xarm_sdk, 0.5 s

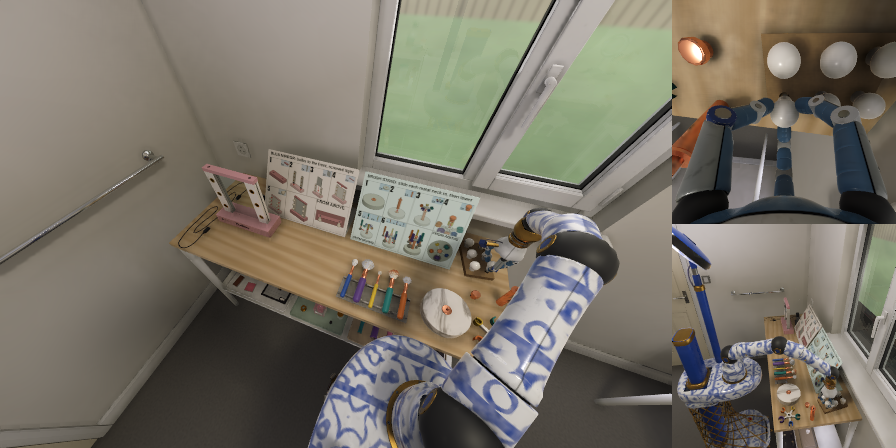R 624 -207 71, 0 -1 -100, 95 -33 1, 29, tips 0 -22 146, 20 12 146, -19 12 147. Base. Head 22 50. Camera 12 180 809, 60 24 -77, 38 -93 0
arm.set_servo_cartesian([623.5, -206.8, 70.8, 179.6, 0.5, 71.0])
arm.set_gripper_position(172)
arm.move_thumb(0.0, -21.6, 146.4)
arm.move_index(19.8, 11.5, 146.2)
arm.move_middle(-19.5, 11.6, 146.5)
base.move(0.0, 0.0, 0.0)
head.move(22.0, 49.9)

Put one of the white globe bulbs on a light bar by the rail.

arm.set_servo_cartesian([584.7, -192.1, 151.6, 171.5, 0.5, 71.0])
arm.set_gripper_position(84)
arm.move_thumb(0.0, -10.8, 141.9)
arm.move_index(5.6, 4.0, 139.8)
arm.move_middle(-5.4, 3.1, 140.0)
